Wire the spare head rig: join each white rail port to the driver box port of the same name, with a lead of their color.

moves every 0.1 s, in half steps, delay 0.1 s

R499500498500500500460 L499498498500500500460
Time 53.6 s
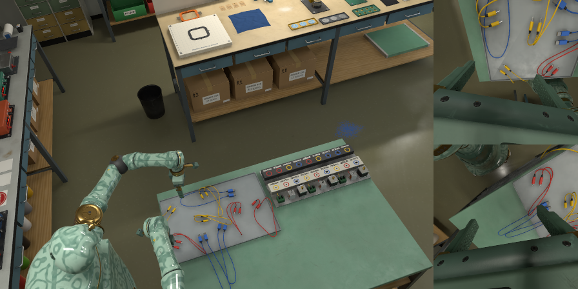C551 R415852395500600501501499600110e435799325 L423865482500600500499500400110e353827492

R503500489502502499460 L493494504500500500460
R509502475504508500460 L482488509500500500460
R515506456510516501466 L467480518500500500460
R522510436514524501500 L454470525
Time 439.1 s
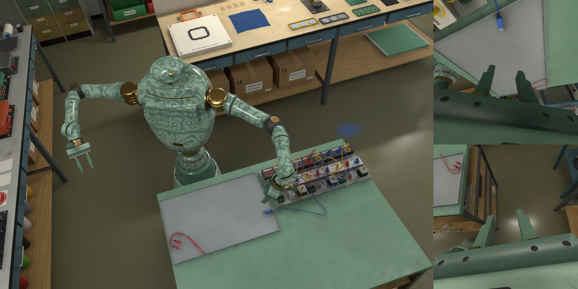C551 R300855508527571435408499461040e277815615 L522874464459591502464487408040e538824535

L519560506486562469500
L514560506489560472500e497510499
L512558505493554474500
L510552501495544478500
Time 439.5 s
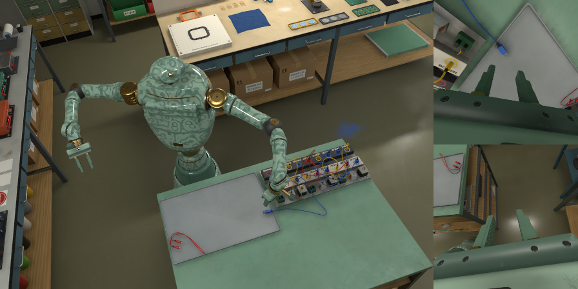C551 R300855508527571435408499461040e277815615 L527887466482598506426490434040e537827535

L507544501499532485500
L505532502499522489500
L504516503499512494500
L501506502
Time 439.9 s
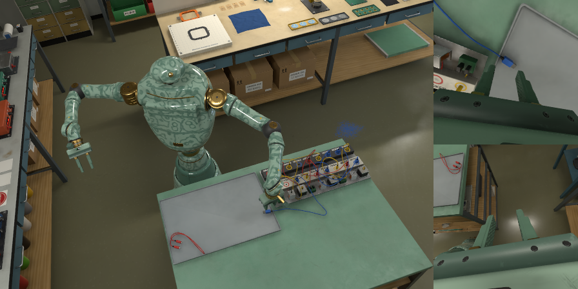C551 R300855508527571435408499461040e277815615 L529896466496600507411500455040e536830534

hold
hold
L498484501500492504500
L496466500500482509500
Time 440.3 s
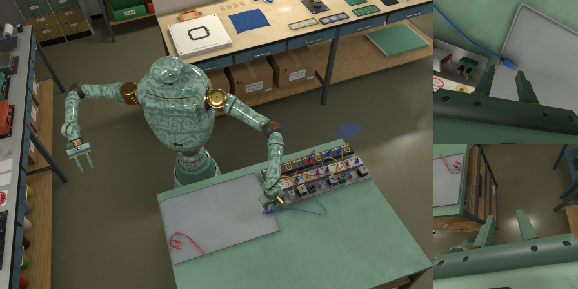C551 R300855508527571435408499461040e277815615 L529897466497600506410500457040e536830534

L492450498500470513500
L487440498503458519500
L485432497506446524500
L479428495509438529500
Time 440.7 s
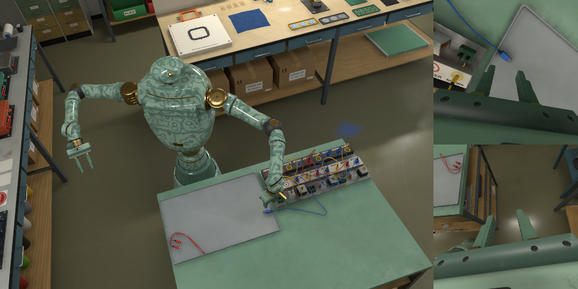C551 R300855508527571435408499461040e277815615 L527888465487599505421493440040e537827535

L468432495512436530500
L457436491515436533500
L445450486520440533500
L434462483522442532500
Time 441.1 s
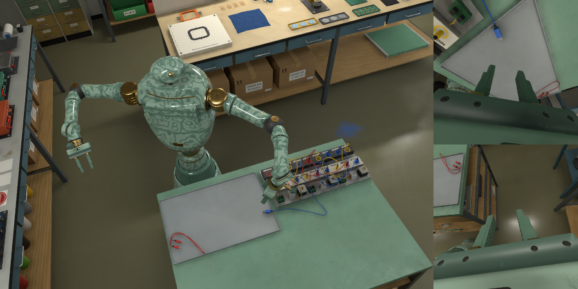C551 R300855508527571435408499461040e277815615 L521874464464593502458486411040e538824535

L430480483522450529500
L435490485520460525500
L446496488517472518500
L462498493510482510500
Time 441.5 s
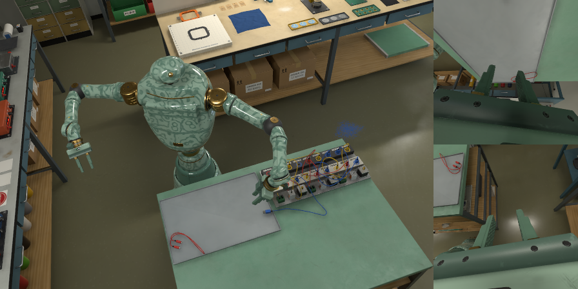C551 R300855508527571435408499461040e277815615 L507868460445584499495496400040e537824533

L480498497505490504500
hold
L500500500
hold
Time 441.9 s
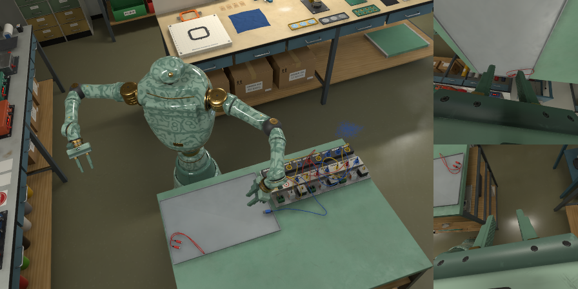C551 R300855508527571435408499461040e277815615 L502868459442581498504501400040e536825532

hold
hold
B499502500
B496508500
B492517499
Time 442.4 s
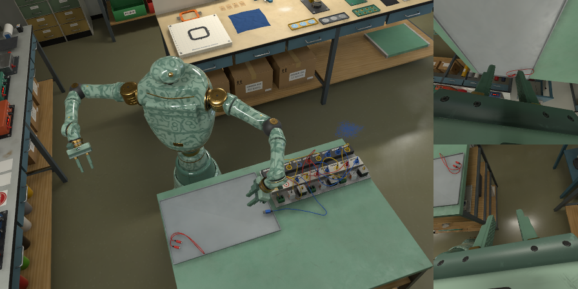C551 R300855508527571435408499461040e277815615 L502868459442581498504500400040e536825532

B487526498
B484533497
B482537497
B481539497
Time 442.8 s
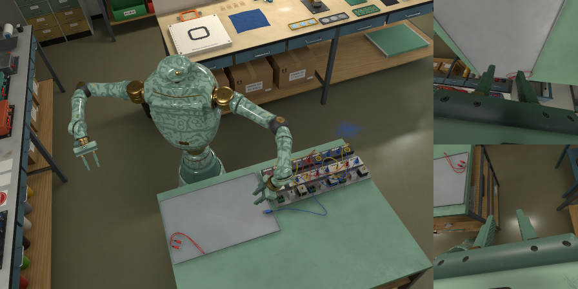C551 R310855511527571435408499461040e288815619 L512868461442581499503500400040e546825534

B481538498
B483535498
B486529498
B490522498
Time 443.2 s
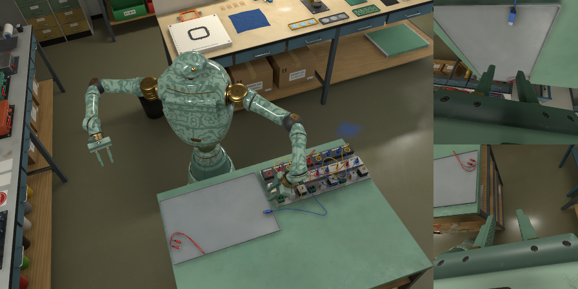C551 R327855516526571434407499462040e305815624 L528868465441581499502500400040e563825538

B494513499
hold
hold
hold
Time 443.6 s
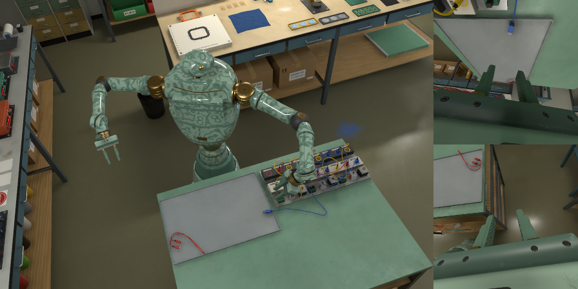C551 R333855518526571434407499463040e312815626 L534868466441581499502500400040e569825539

hold
hold
hold
hold
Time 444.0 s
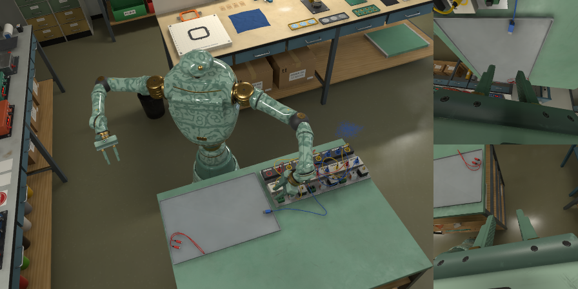C551 R333855518526571434407499463040e312815626 L534868466441581499502500400040e569825539

L488504502
L479512502
L477534503
L482556501500498500500
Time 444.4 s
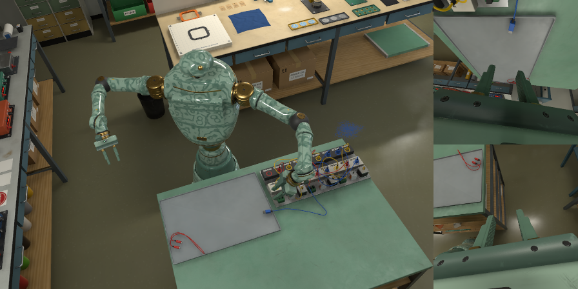C551 R332855518526571434407499463040e312815626 L532869466442581499502500400040e569825539

L488576499
L496586500498498501500
L498580501
L499568503
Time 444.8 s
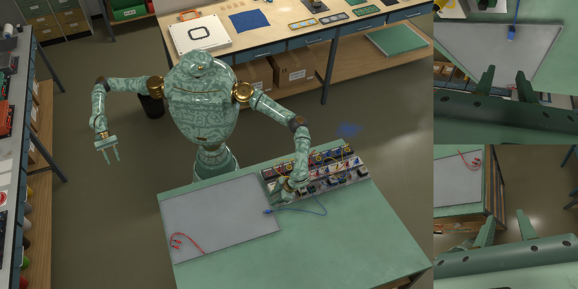C551 R332855518526571434407499463040e312815626 L529884466441581498503500400040e568830538

L498550501500498500500
L500536500
L500518500
hold
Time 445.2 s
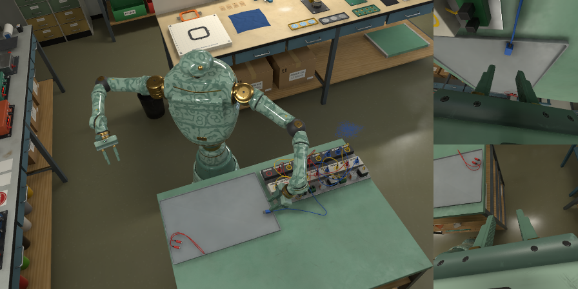C551 R332855518526571434407499463040e312815626 L529896466441581498504500400040e566835538

hold
hold
L498512501500500500481
L496526500
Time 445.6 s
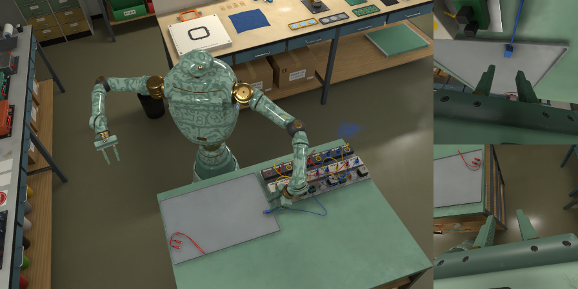C551 R332855518526571434407499463040e312815626 L529897466441581498504500400039e566835538

L494538501500498500500
L494542501
L496540502
L500534500
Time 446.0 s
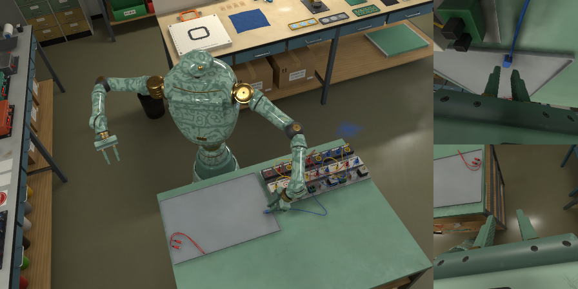C551 R332855518526571434407499463040e312815626 L527905466441581497505500400021e564838537

L500526500
L500520500
L500510500
hold
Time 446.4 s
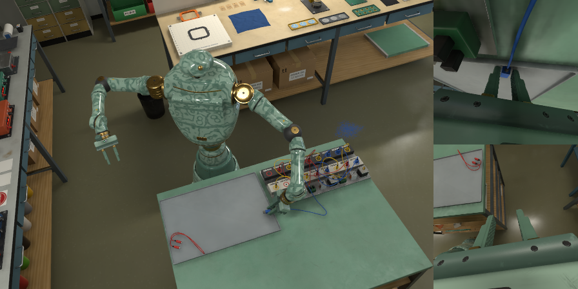C551 R333855518526571434407499463040e312815626 L527910466441581497505500400021e562841536

hold
hold
L501502502
L500506500
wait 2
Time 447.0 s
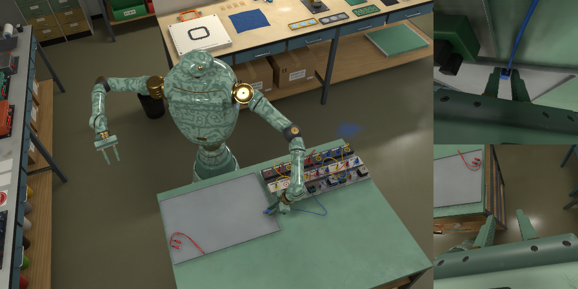C551 R332855518526571434407499463040e312815626 L528911466441581497505500400020e561842536

hold
L500500500500500500480
L500498500
hold
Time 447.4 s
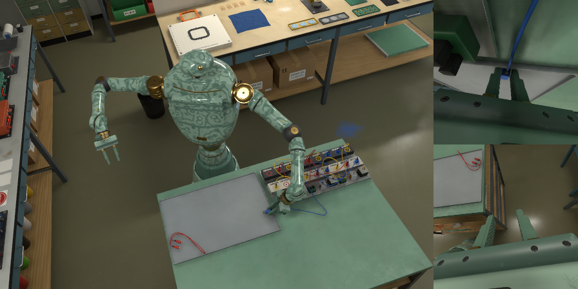C551 R332855518526571434407499463040e312815626 L528911466441581497505500400014e561842536

hold
hold
hold
L501484502
L501466502499500498500
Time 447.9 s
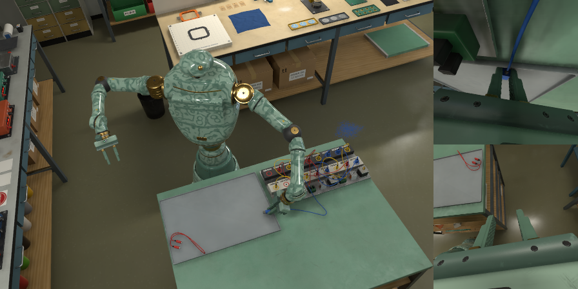C551 R332855518526571434407499463040e312815626 L527910466441581497505500400014e562842536

L501442502496502497500
L502426504489506497500
L510406506470520491500
L516396509452532483500
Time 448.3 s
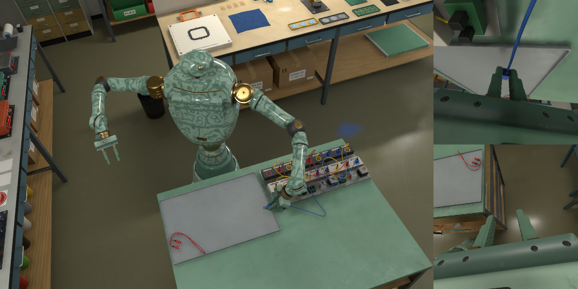C551 R332855518526571434407499463040e312815626 L528898466444582494502494400014e566836539

L524396514442540472500
L530406522439546467500
L540422533439548462500
L551440543443548458500
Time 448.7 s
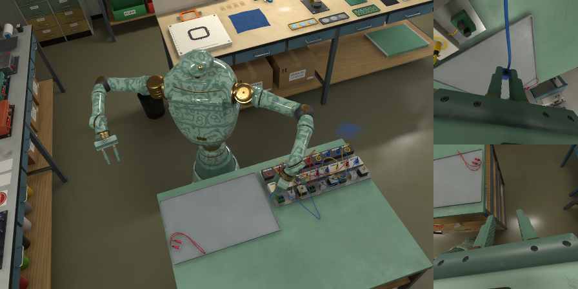C551 R332855518526571434407499462040e312815626 L534877470457586473468457415014e577824552

L560458552445548452500
L563472557450548450500e520432596
L566482560454546445500
L569490561457544441500
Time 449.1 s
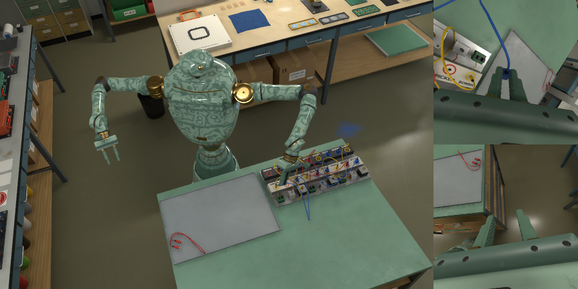C551 R332855518526571434407499462040e312815626 L546869481475584451427451453014e583808571

L571496564462540439500
L568496563469536442500
L562496560477530449500
L555496552482522458500
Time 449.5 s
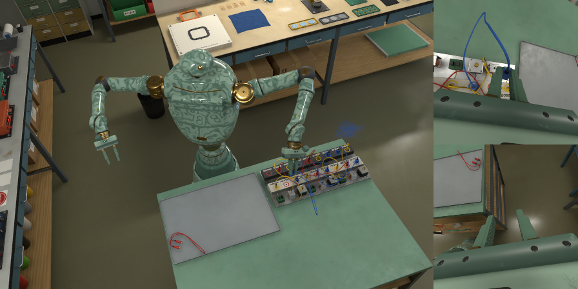C551 R332855518526571434407499462040e312815626 L561868494494576435403481487014e582797591

L542498541488514470500e488498559
L529498528492510481500
L515500515
hold
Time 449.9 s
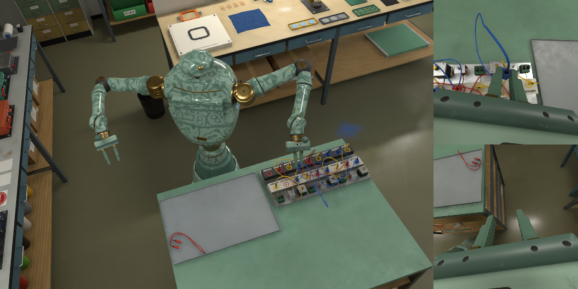C551 R333855518526571434407499463040e312816626 L568867502502571429400500497014e580795603

hold
hold
hold
L500498500499500498500
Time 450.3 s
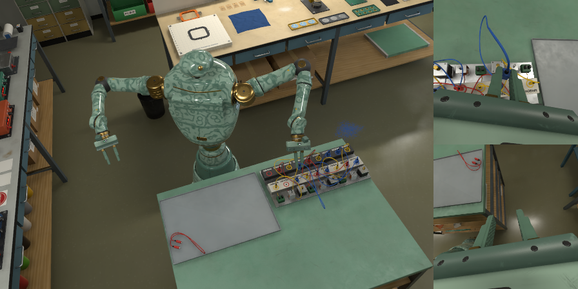C551 R333855518526571434407499463040e312815626 L569868502502571429400500497014e579795604

hold
hold
hold
B501497506
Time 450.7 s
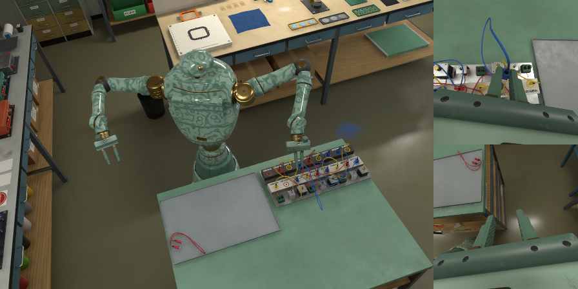C551 R333855518526571434407499463040e312815626 L569867502502570429400501497014e580795604

B503491520
B507483538
B510477553
L497498499 B511473562
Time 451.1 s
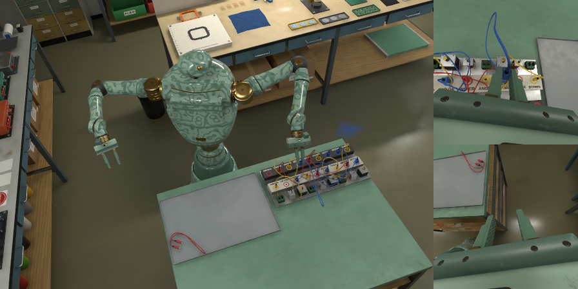C551 R335855509531571436410499456040e307815618 L572868511507570429400500490014e576795611

B511473562
B510476555
B507482540
B504491521
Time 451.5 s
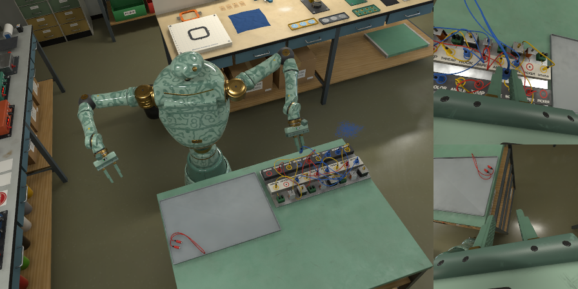C551 R342855489541571442419499441040e297815591 L575867530519570432404501474014e563795630

hold
hold
hold
hold
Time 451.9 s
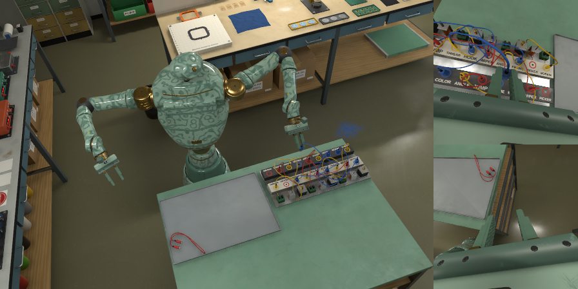C551 R344855486542571443420499440040e295815584 L576868532521570432404500471014e559795634

hold
hold
hold
L500516500
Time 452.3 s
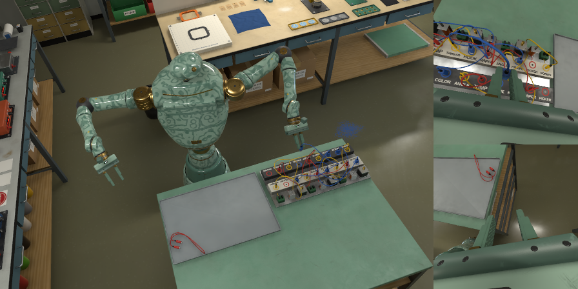C551 R343855486542571443420499440040e295815585 L576867532521570432404501471014e560795634

L500534500
L500556500
L500572500
L498578501
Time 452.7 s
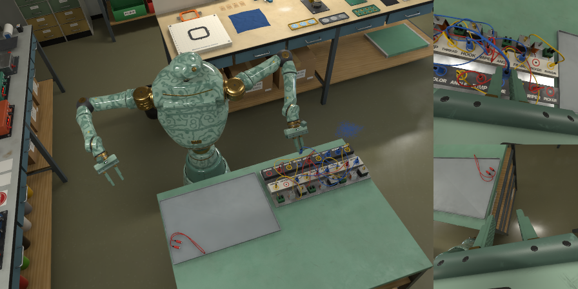C551 R343855486542571443420499440040e295815585 L576876532521570432404500472014e561801633

L498574501501500502500
L498560501
L498542501
L501520502
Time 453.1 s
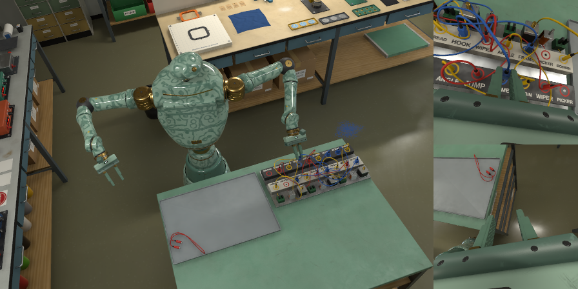C551 R343855486542571443420499440040e295815585 L576890532520571432404500471014e564812630

L501506502
hold
hold
L502504499496500497500
L501512497492500498500
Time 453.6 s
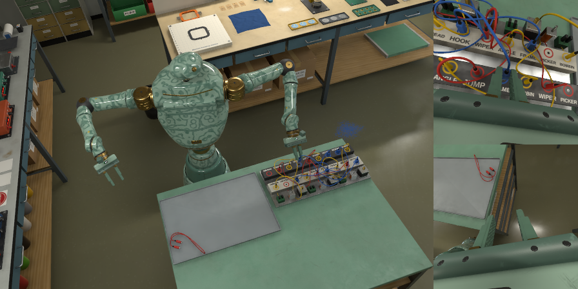C551 R343855486542571443420499440040e295815585 L576892532520571432404500471014e565813630

L501514497490500499500
L499512498493500499500
L500512500
L500510500
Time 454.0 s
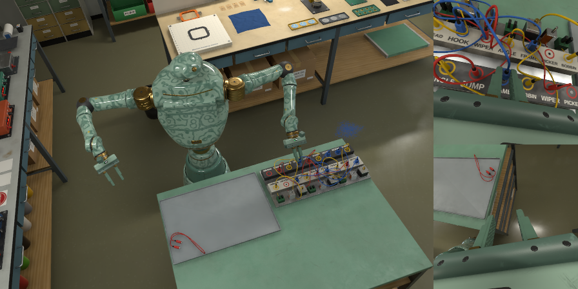C551 R344855486542571443420499440040e295815585 L576895532521567429404500471014e563819632

L500510500
L500510500
hold
hold
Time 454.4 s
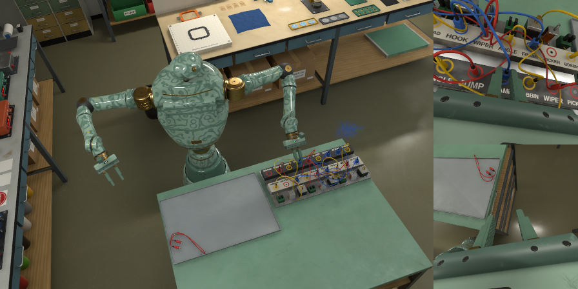C551 R343855486542571443420499440040e295815585 L576897532521567428404500471014e563821632

L500502500500500500500
hold
hold
hold
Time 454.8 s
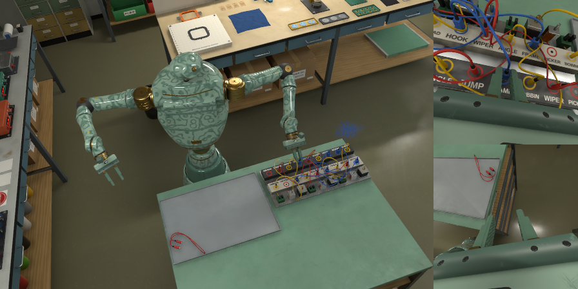C551 R343855486542571443420499440040e295815585 L576897532521566428404500472014e563822632

L500506500
L500512500
L500520500503500501500
L500522500505500502500
L500526500
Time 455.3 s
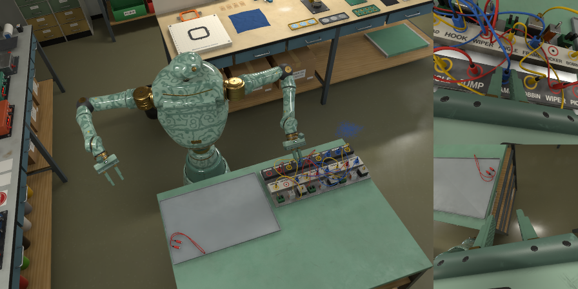C551 R343855486542571443420499440040e295815585 L576899532522566428404501472014e563823632

L500524500506500503500
hold
hold
L500522500
hold
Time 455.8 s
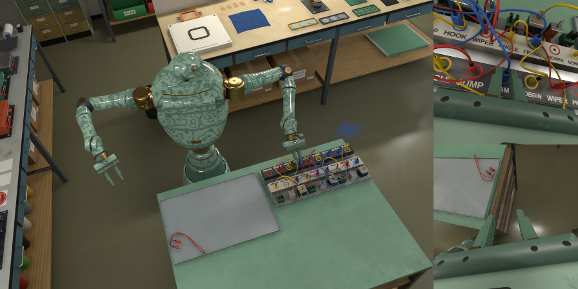C551 R343855486542571443420499440040e295815585 L576899532522566428404501471014e563824631

L500520500
L500512500504500503500
L500504500501500502500
L500500500
L500496500
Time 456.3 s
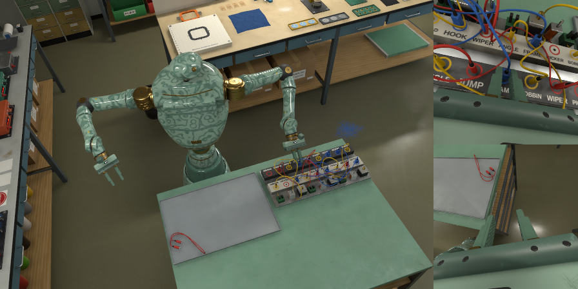C551 R343855486542571443420499440040e295816585 L576899532522566428404500471014e563824632

L500496500498500501500
hold
hold
hold
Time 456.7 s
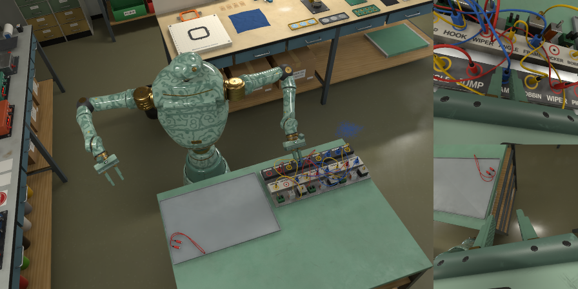C551 R344855486542571443420499440040e295816585 L576899532521566428404500471014e563823632

R486506491499500498500 L500498500500500500526
R474512482496498497500
R458518468495496496500
R446524459493494492500 L499500503
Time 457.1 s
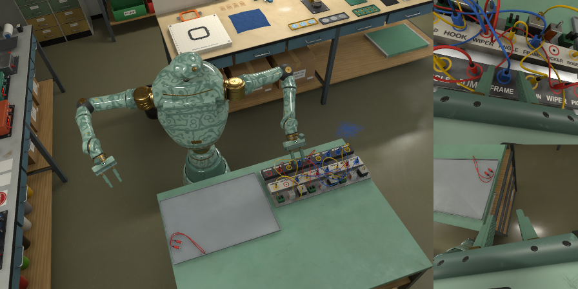C551 R340857484544569443421499439040e295816584 L576899532521566428404500472040e563823632

R431530448490492490500 L497486511
R424532443487492489500 L493470520
R429528448488494491500 L488448529500502500500
R437524454489494492500 L485430531
